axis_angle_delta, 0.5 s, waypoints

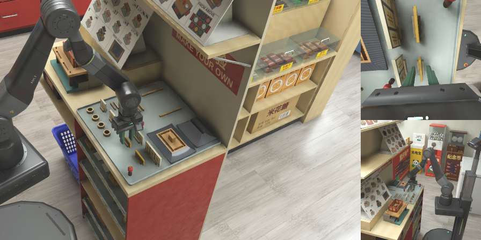R 457 -219 32, 0 0 -100, -99 17 0, 28. Base. Camera -240 -1009 1179, 57 44 -69, 70 -70 12

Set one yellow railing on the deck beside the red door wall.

position: 0.0 -0.1 0.8; rotation: -0.50 0.37 -0.79 0.4; gripper: 0.0
base: 0.0 0.0 0.0
